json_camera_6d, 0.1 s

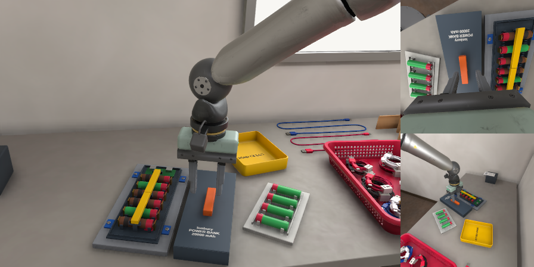R 12 108 723, -3 90 44, -99 -8 10, 40. Camera 1301, 3 -90 -43
{"arm": {"position": [0.012, 0.108, 0.723], "rotation": [-0.129, 0.430, -0.894, -0.991, -0.082, 0.104], "gripper": 0.040}}

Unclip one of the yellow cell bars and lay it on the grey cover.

{"arm": {"position": [-0.019, 0.086, 0.731], "rotation": [-0.131, 0.429, -0.894, -0.991, -0.082, 0.106], "gripper": 0.030}}
